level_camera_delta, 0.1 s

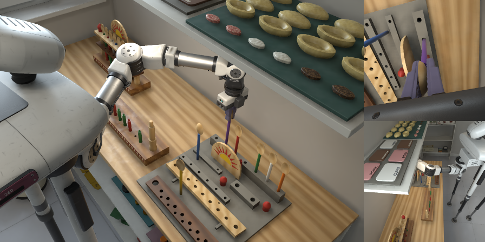R 186 879 952, 0 100 1, 79 0 61, 9. Base. Camera 1101, 0 69 72, 100 0 0

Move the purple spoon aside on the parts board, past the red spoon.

R500505501500499500491 B500500500
